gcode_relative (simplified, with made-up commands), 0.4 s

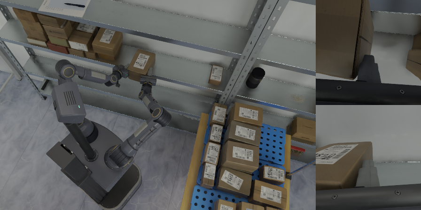R 668 60 1131, 88 48 4, 48 -88 1, 0. L 589 203 1137, 93 16 -34, -19 98 -6, 0. Base. Camera -185 -632 2583, 39 28 -87, 62 -79 2

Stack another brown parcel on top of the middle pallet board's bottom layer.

T1 G91 G1 X-56.7 Y-23.7 Z0.3 A0.0 B0.0 C0.0 S0.3
T2 G91 G1 X-56.5 Y-24.0 Z0.5
M100 (base) -0.3 -0.1 0.0
